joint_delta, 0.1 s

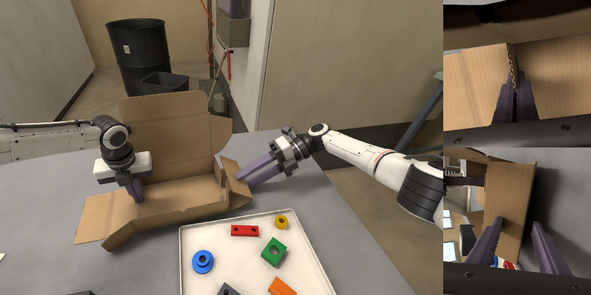R joints 65 31 -80 36 142 -81 -17, 564 -157 45, -7 88 -48, 4 -48 -88, 48. L joints 94 21 -119 70 99 -63 51, 579 160 16, 10 1 -100, 8 -100 0, 2. Torso joints 356. Base. Head -10 40. Camera 151 -15 535, 76 -13 -64, -17 -98 0

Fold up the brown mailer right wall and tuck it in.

R486503547537473509529501 L487491498488500506493498 B500500500 E500500
